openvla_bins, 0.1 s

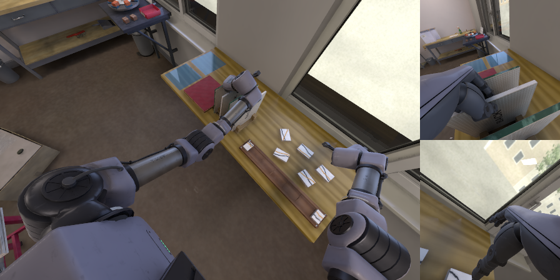R 652 81 676, 36 40 84, 85 -51 -12, 96, tips 15 -12 123, 26 105 124, 5 106 125, -16 106 122, -40 102 103. L 142 -282 778, 30 18 94, 62 71 -33, 5, tips 14 -32 124, 21 -51 126, 5 -52 124, -11 -40 62, -27 -37 56. Base. Camera 796, 0 -42 -91

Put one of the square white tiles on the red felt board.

128 128 128 128 128 128 255 128 128 128 128 128 128 128 128 128 128 128 128 128 128 128 128 123 118 128 128 128 0 129 125 126 128 129 127 128 129 127 128 128 127 128 128 128 128 128 128
